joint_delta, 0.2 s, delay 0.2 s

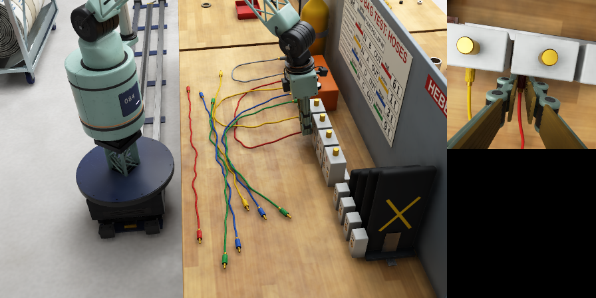R joints 2 46 86 7 41 -43, 947 -10 860, 12 7 -99, 58 -82 1, 13. Torso joints 33. Base. Camera 1417 -1263 1895, -41 64 -65, 86 51 -4

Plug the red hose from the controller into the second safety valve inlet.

R500499502503499497515 B500500500
